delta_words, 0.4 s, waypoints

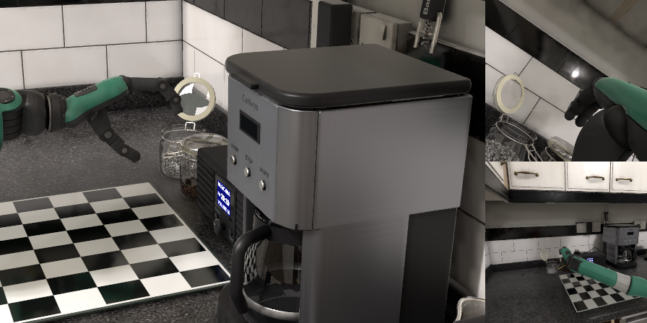R -158 445 1393, 71 65 28, 61 -76 24, 95, tips 21 1 153, 30 116 155, 6 116 154. Camera 569, 1 34 94, 100 -2 0

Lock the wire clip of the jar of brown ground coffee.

R right 33 down 30 away 10 open 1t500500500i500500500m500500500
